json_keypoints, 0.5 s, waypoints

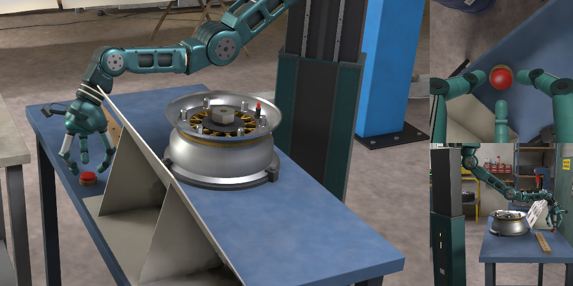R 525 -407 47, 0 0 -100, -91 42 0, 47, tips 0 -32 152, 27 16 152, -27 16 152. Base. Camera 1811 284 813, -86 -26 -44, -31 95 4
{"arm": {"points": [524.6, -406.9, 166.5, 555.3, -421.0, 46.7, 494.8, -393.0, 46.4], "thumb": [0.0, -32.1, 152.3], "index": [27.3, 15.8, 152.3], "middle": [-27.1, 15.6, 152.3]}, "base": [0.0, 0.0, 0.000]}

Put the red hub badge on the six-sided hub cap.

{"arm": {"points": [524.0, -405.0, 146.5, 554.9, -419.2, 26.6, 494.0, -391.0, 26.4], "index": [27.9, 15.6, 152.4], "middle": [-27.2, 16.1, 152.2]}, "base": [0.1, 0.0, 0.000]}
